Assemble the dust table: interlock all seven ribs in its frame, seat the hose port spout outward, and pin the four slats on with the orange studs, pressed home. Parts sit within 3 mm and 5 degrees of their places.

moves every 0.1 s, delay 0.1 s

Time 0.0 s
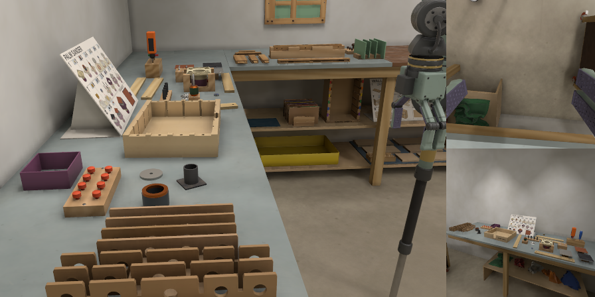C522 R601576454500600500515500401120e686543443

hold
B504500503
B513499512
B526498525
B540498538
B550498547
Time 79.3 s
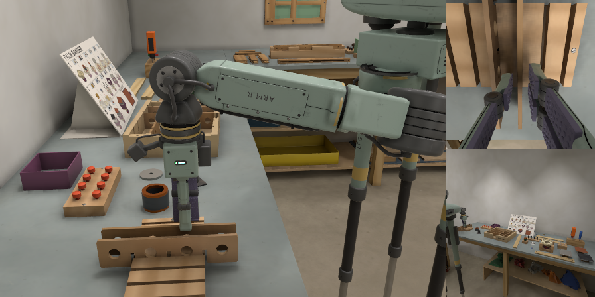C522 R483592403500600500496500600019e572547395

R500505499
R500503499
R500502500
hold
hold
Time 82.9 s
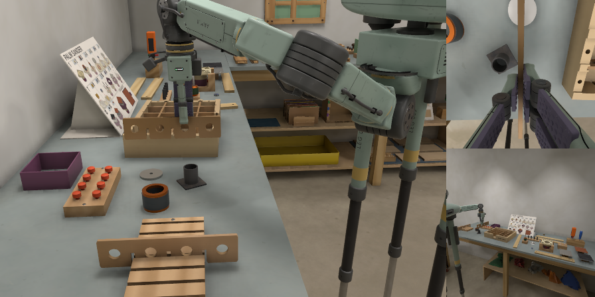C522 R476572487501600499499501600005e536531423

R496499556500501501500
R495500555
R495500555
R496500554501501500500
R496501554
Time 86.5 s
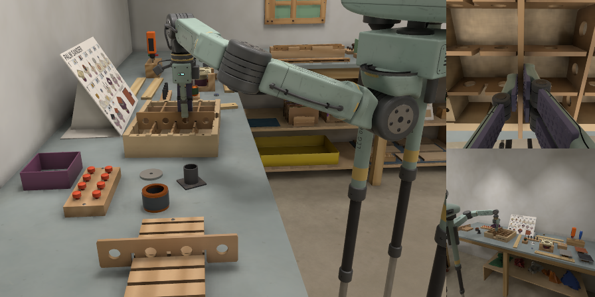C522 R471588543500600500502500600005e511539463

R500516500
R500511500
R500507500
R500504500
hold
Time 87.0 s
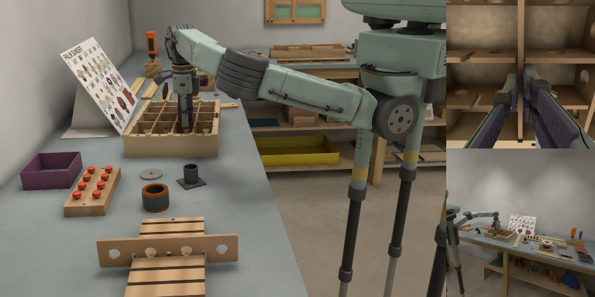C522 R471594543500600500502500600005e510542462

hold
R500500500
hold
hold
hold
R500500500500500500510
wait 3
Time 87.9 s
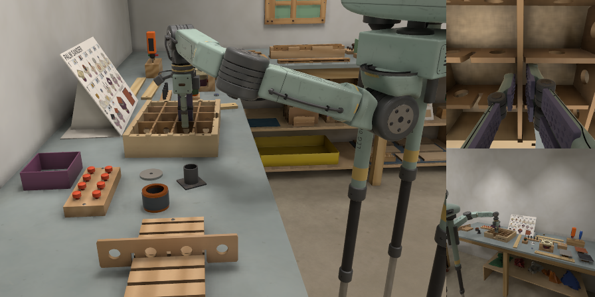C522 R471594543500600500502500600016e510542462

hold
hold
hold
R500490500
R500480497500500500503
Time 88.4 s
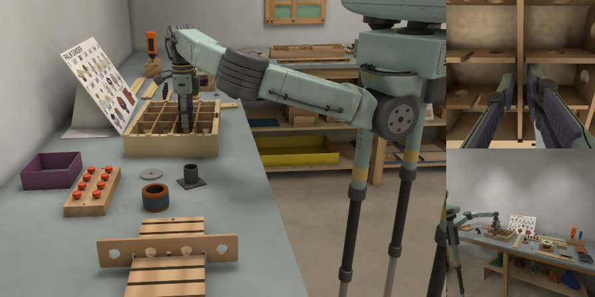C522 R471594543500600500502500600016e510542462

R501471486
R502468471
R504477457500499500500
R504489450
R504496447500499499500
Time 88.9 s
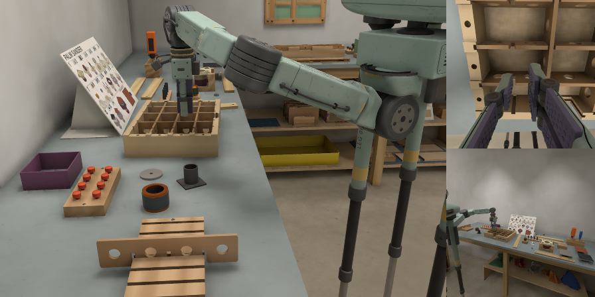C522 R473581529499600500501500600019e515536454

R504499445
R505501446
R505501446
R505500445500499500500e524507462
R504500446
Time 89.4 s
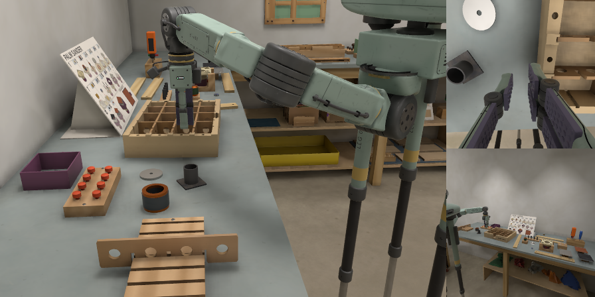C522 R475580500500600500500500600019e526536430

R504501446
R504501446499499499500
R504500446
R504500445
R505500444500499500500
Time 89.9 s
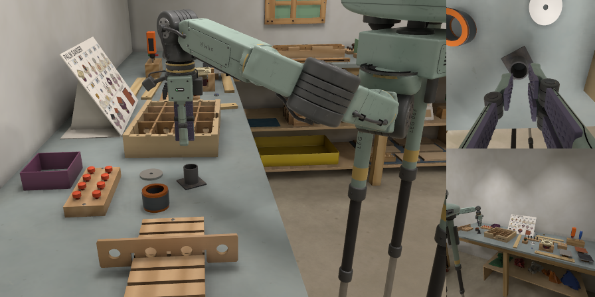C522 R477580471500600500499500600019e541540413

R505500446
R505500445499499500500
R504501445e530495486
R504501444e528493489
R504500446499499500500
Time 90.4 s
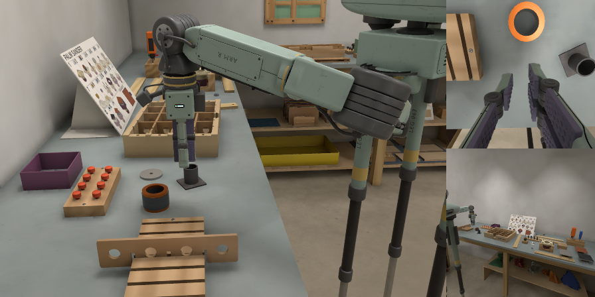C522 R480581442500600500497500600019e557542402

R504500444
R504500446500499500500
R505501445
R505502446
R504503450499499500500
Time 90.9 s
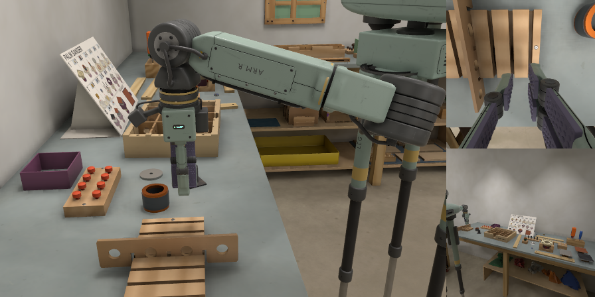C522 R482581415500600501496499600019e568543398

R503504456
R503506468e506498499
R502508481e506494500
R500507492e504494501
R500506498
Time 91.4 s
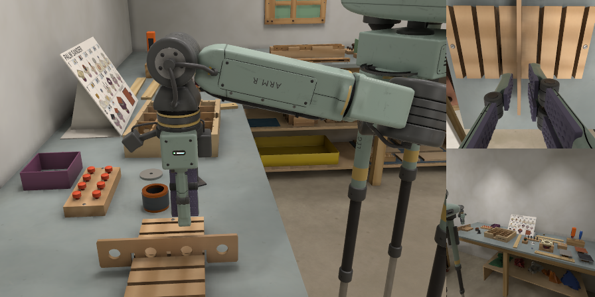C522 R484584394500600500495500600019e572544396

R500504500
R500502500
hold
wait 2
R500507500
R499515500
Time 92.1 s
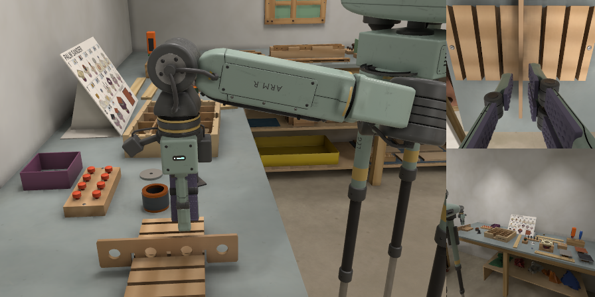C522 R484585394500600500495500600019e572543396

R499519500
R500517500
R500513500
R500509500
R500506501
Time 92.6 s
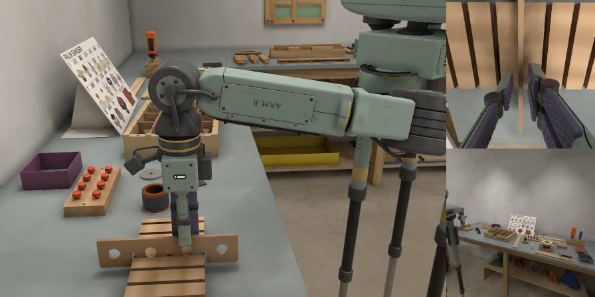C522 R484593394500600500495500600019e573547395

R500503500
R500501500
hold
R500500500500500500481
hold
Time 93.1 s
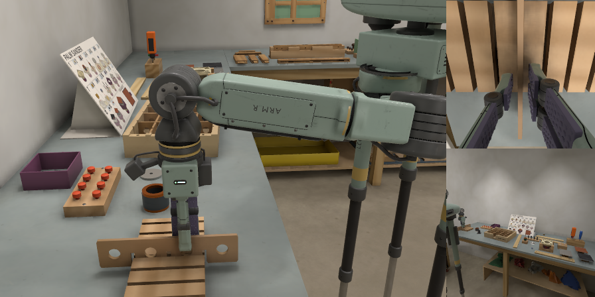C522 R484595394500600500495500600019e573548395

hold
hold
hold
hold
hold
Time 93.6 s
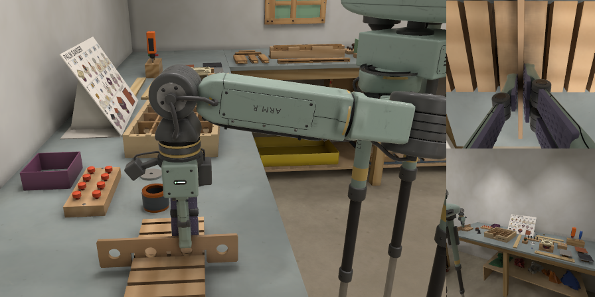C522 R484595394500600500495500600006e573548395

hold
hold
hold
R500488500
R500475500
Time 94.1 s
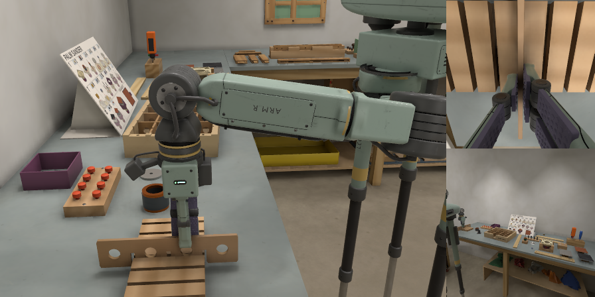C522 R484595394500600500495500600005e573548395

R500459501
R500451505
R498458523
R496472541
R494485552500501500500
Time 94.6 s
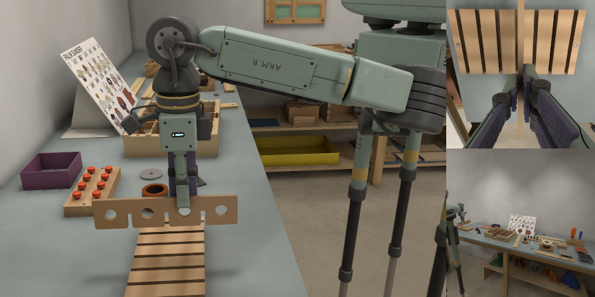C522 R484576398500600500495500600005e571538398

R495493556
R495498557501501500500
R495500556
R494500558501501500500
R495500557
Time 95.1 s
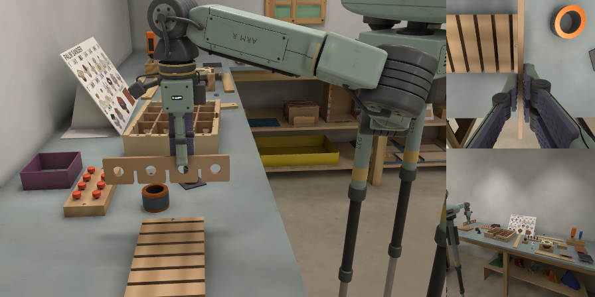C522 R481571427500600500497500600005e565533403

R495500558501501500500
R495500556500501500500
R494500557
R494500556501501500500e469503517
R495500556501501500500e465510518
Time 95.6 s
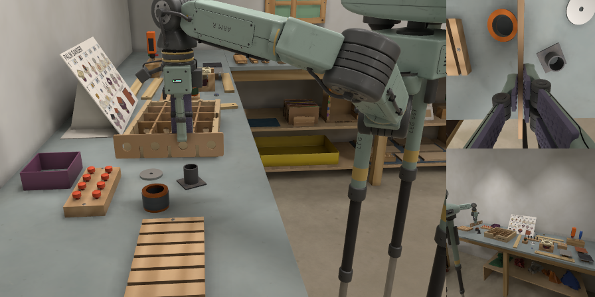C522 R478572458500600499498501600005e552529411

R495500556e467505522
R495500556500501500500
R495499558
R495500557
R494500555501501501500e471504534
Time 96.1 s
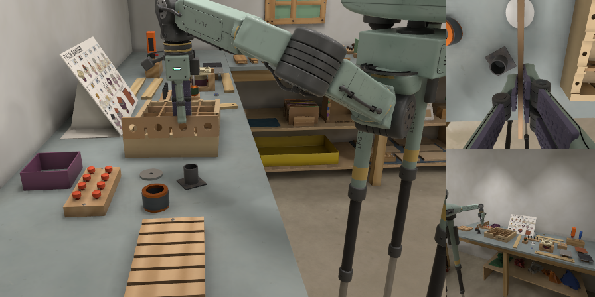C522 R475571489501600499500501600005e535529425

R494500556e469511535
R495501557501501500500e471508540
R496503553500501500500e477502540
R496505548
R496508535
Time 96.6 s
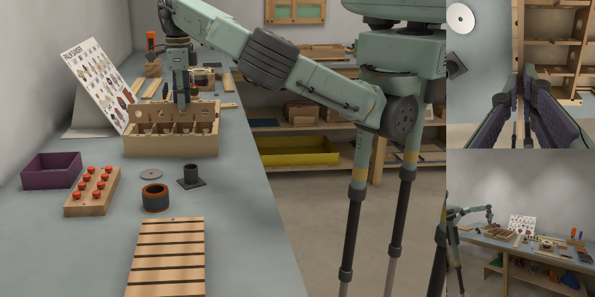C522 R472572518501600500501500600005e520531445

R498510522
R499509509
R500507502
R500505500500501500500
R500503499
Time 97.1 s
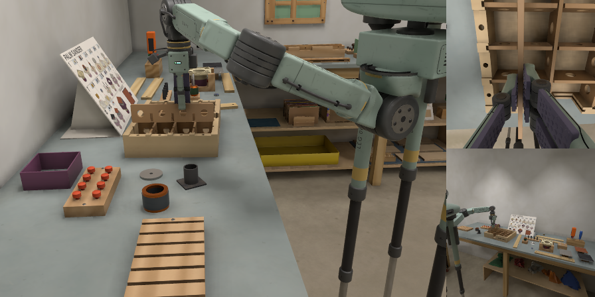C522 R471576529500600500501500600005e516533453

hold
hold
R500500500
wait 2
R499502500500500501500
R499504500500500502500
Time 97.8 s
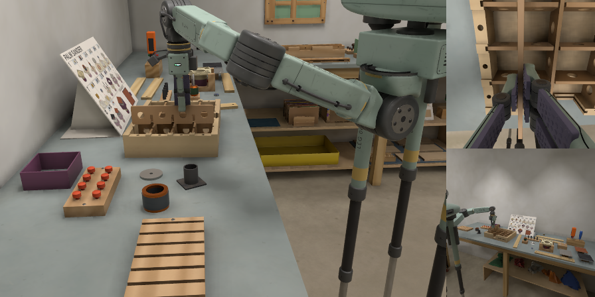C522 R471577529500600500502500600005e516533453

R500506500500500503500
R502507500501500503500
R503505500
R503502500
R501502500
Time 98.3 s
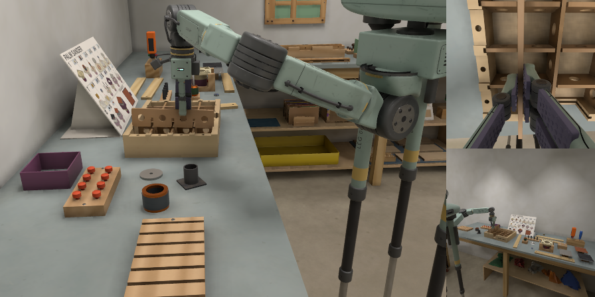C522 R472580529496600501502500600005e517534450

R501503500500500499500
R500504500500500498500
R500505500499500497500
R499505500
R499504501500500498500
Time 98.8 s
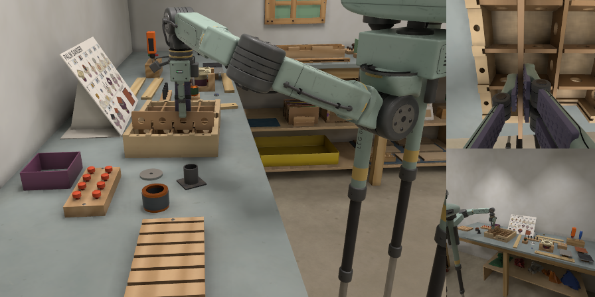C522 R471582529499600500502500600005e516535451

hold
R500501500
hold
hold
R500504500
R500509500
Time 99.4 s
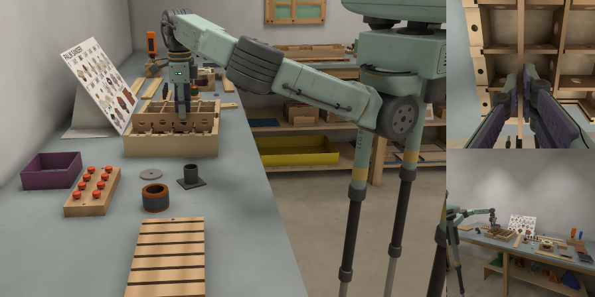C522 R471583529500600500502500600005e516536451

R500515500
R500519500
R500519500
R500515500
R500511500
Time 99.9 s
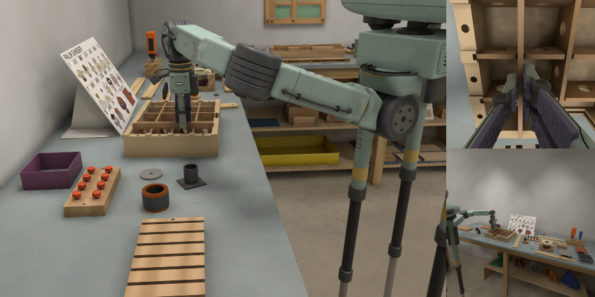C522 R471591529500600500502500600005e515539450

R500508500
R500504500
hold
hold
R500500500
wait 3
R500500500500500500510
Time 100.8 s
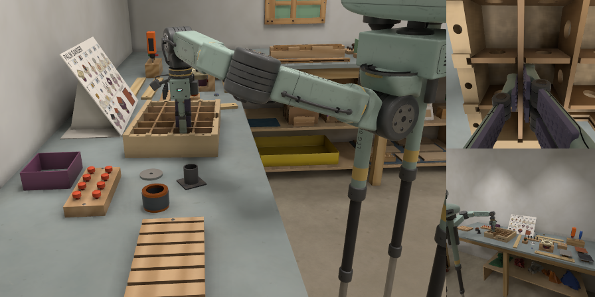C522 R471594529500600500502500600005e514540450

hold
hold
hold
hold
hold
R500490500
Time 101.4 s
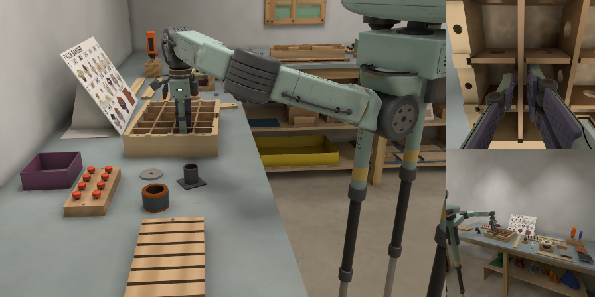C522 R471594529500600500502500600016e514540450

R500480499500501500531
R502471491500504503500
R504468481500508506500
R505475473501512509500
R506488470502514510500
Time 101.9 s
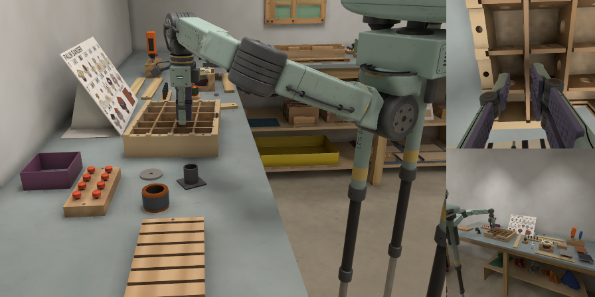C522 R472583525496600500508500600030e518535446

R505496468502515511500
R506498467502515511500
R507499468503515510500
R506500468504515510500
R506500469505515510500
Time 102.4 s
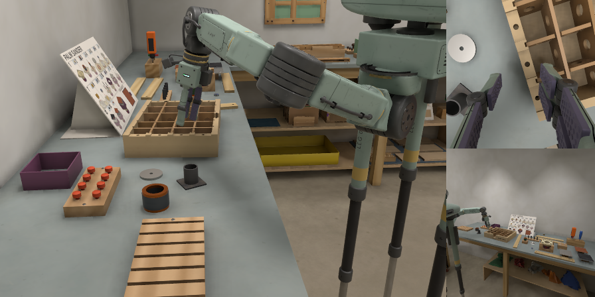C522 R475580508477597509535500594047e531537424

R506499469505515510500e531530460
R506499469506514509500
R507500468506515509500
R507500468507515509500
R507499469507515508500
